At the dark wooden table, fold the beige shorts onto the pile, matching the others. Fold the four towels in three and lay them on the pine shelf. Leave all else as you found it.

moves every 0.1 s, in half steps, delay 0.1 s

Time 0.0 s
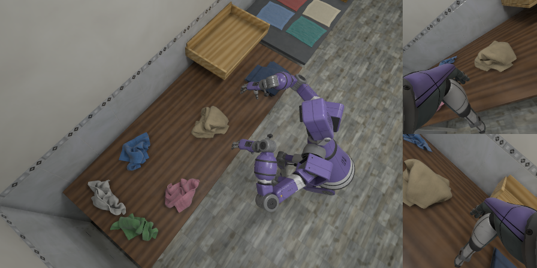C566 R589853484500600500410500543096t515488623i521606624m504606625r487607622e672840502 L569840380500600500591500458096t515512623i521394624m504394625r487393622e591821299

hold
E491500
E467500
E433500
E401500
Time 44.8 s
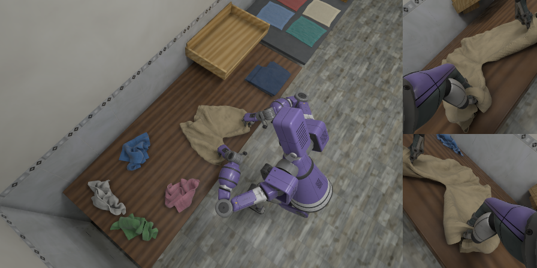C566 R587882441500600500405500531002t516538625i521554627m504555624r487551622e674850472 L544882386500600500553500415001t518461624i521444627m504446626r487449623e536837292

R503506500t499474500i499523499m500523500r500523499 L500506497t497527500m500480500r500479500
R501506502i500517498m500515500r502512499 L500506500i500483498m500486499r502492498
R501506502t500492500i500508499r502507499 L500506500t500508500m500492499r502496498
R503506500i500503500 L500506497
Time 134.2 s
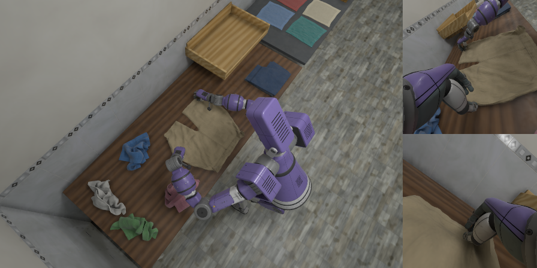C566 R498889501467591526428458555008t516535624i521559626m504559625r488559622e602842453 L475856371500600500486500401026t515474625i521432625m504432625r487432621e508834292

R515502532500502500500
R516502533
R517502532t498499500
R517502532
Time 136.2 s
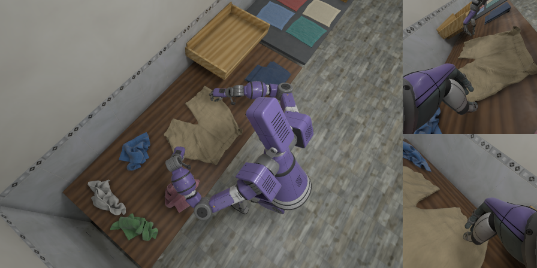C566 R530866481477597509407475526008t515535625i521559626m504559625r488559622e638821469 L475856371500600500486500401026t515474625i521432625m504432625r487432621e508834292

R548474425493476488500
R527484454495486491500
R509494483
hold
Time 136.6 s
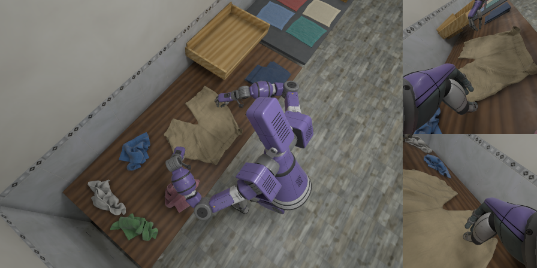C566 R538862468483598503403483514009t515535625i521559626m504559625r488559622e645816470 L475856371500600500486500401026t515474625i521432625m504432625r487432621e508834292

R498500501
hold
hold
B500501498
B500505491
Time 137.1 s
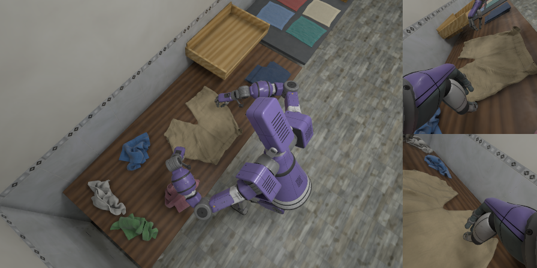C566 R538862468483599502402483514009t515535625i521559626m504559625r488559622e645816470 L475856371500600500486500401026t515474625i521432625m504432625r487432621e508834292

B501511480
B501516470
B502522461
B502526454
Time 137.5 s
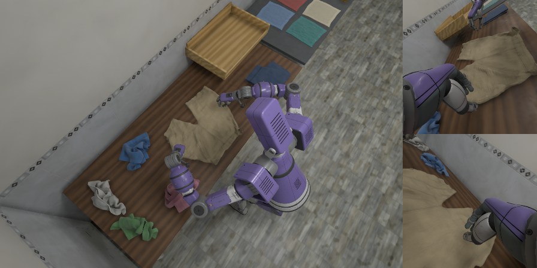C566 R543862469483599503403483519009t515535625i521559626m504559625r488559622e649816465 L474856376500600500481500402026t515474625i521432625m504432625r487432621e503834294

B503529447
B504531442
B504534438
B504535436
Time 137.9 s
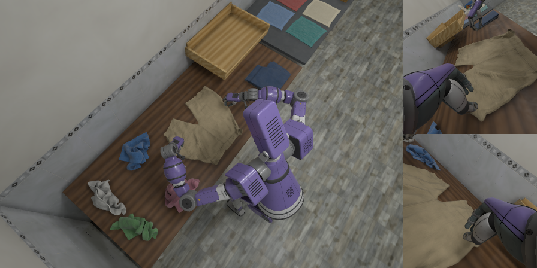C566 R555862470484598506409483537009t515535625i521559626m504559625r488559622e660816444 L471856391500600500464500407026t515474625i521432625m504432625r487432621e482834307

B504536435
B504534438
B504532441
B503530445
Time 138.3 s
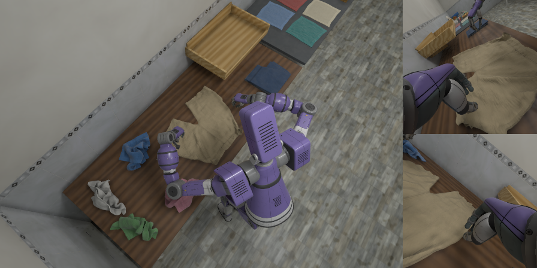C566 R569862468486598509417483554009t515535625i521559626m504559625r488559622e667816423 L471856407500600500446500416026t515474625i521432625m504432625r487432621e466834323

B502527451
B502522459
B502518467
B501512477
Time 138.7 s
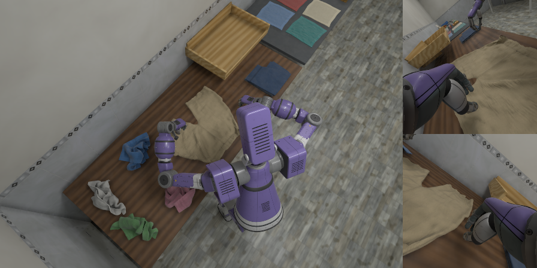C566 R578862466487599511425483564009t515535625i521559626m504559625r488559622e669816411 L473856418500600500435500424026t515474625i521432625m504432625r487432621e458834333

B501507487
hold
hold
R488500477499486497500t500499500i500501500m500501500r500502500 L489508496501504498500t500502500i500499500m500499500r500498500 B500500500
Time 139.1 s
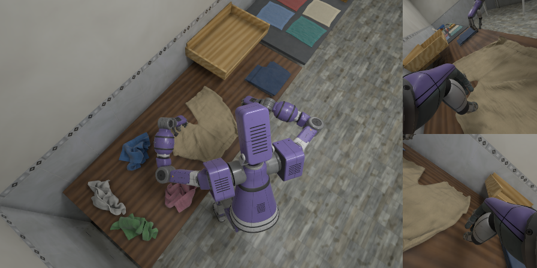C566 R581862465487599512428483568009t515535625i521559626m504559625r488559622e670816406 L474856422500600500432500427026t515474625i521432625m504432625r487432621e455834338

R474498454499472496500t500493500i500507500m500507500r500507500 L475518492503506499500t500503500i500497500m500497500r500497500
R467496446499466496500t500488500i500512500m500512500r500509500 L470522489503506499500
R468496446499468496500t500484500i500516500m500513500r500512500 L470522489501508498500
R469498444499466496500t500487500i500513500m500513501r500510500 L471522491501508498500
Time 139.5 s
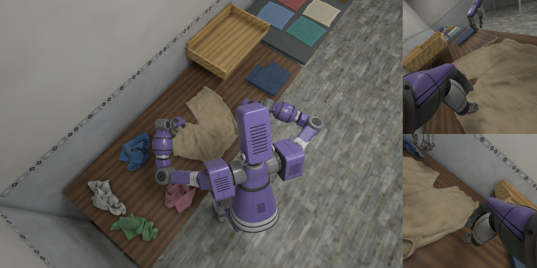C566 R577861457488599509418485555020t515529625i521565626m504565625r488565622e669816406 L470860421501600501429502429031t515476625i521430625m504430625r487430621e455835336

R471498445498466493500r500510500 L471522491503508497500
R468498446498468493500m500504500 L469522491503508497500
R468496446497468495500 L472522489501508498500
R468496446497466495500 L472520489501508498500
